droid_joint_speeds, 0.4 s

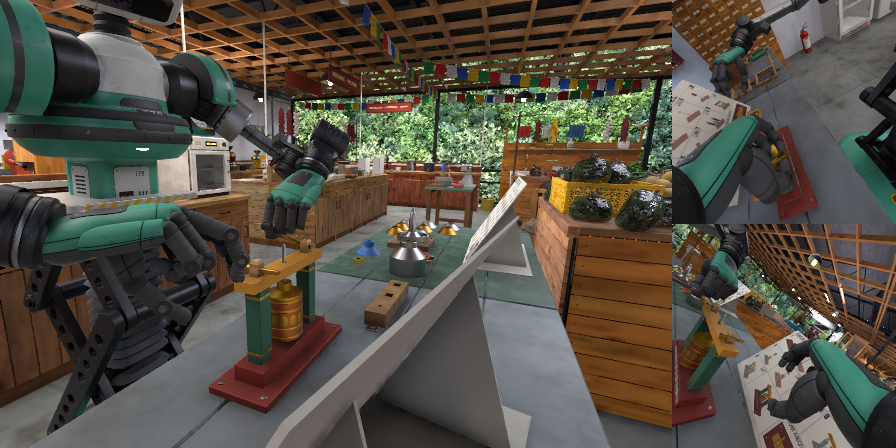R joints -6 51 1 107 110 -42 -64, 467 -240 198, 38 45 -81, 52 62 59, 50, tips 15 14 124, 23 79 125, 6 79 125, -10 40 66, -21 39 59. L joints 44 36 -51 104 86 -79 -33, 374 28 182, -21 -2 -98, -3 100 -2, 1, tips 17 -35 106, 19 -57 108, 6 -45 63, -10 -43 56, -22 -42 51. Torso joints 355. Base. Camera 730 -495 336, -41 89 -19, 91 42 1

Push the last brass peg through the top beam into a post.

[0.01, 0.00, 0.00, -0.01, 0.00, 0.00, 0.00, 0.48, 0.000, 0.000, 0.000, 0.000, 0.000, 0.000, 0.000, 0.000, 0.000, 0.000, 0.000, 0.000, 0.000, 0.000, 0.000, 0.02, -0.03, 0.00, -0.07, 0.00, -0.01, -0.04, 1.00, 0.003, 0.000, 0.003, 0.001, 0.003, -0.002, 0.000, 0.000, 0.000, 0.000, 0.000, 0.000, 0.000, 0.000, 0.000, 0.000, 0.000, 0.000, 0.000]
